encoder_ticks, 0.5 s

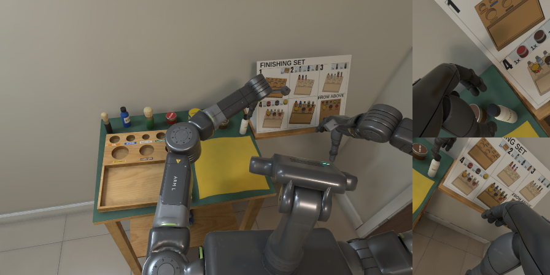R joints 6 126 33 125 105 -64 54, 422 -258 223, 0 0 -100, 100 0 0, 96, tips 15 -12 123, 21 106 124, 4 106 125, -13 107 122, -28 104 102. L joints 110 -3 -83 53 62 -80 57, 674 -64 128, 0 0 -100, -100 -2 0, 50, tips 15 -14 124, 24 -79 126, 6 -80 125, -10 -40 66, -21 -39 59. Torso joints 167. Base. Camera -89 177 842, 66 -7 -75, -6 -100 5
2116,3486,2423,3467,3243,1323,2661,96,15,-12,123,21,106,124,4,106,125,-13,107,122,-28,104,102,3296,2018,1100,2651,2756,1142,2702,50,15,-14,124,24,-79,126,6,-80,125,-10,-40,66,-21,-39,59,167,0,0,2048

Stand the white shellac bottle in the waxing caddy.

2116,3487,2423,3467,3243,1323,2661,96,15,-12,123,21,106,124,4,106,125,-13,107,122,-28,104,102,3284,2021,1096,2661,2747,1147,2712,42,15,-19,124,24,-74,126,6,-75,125,-10,-40,66,-21,-39,60,167,0,0,2048
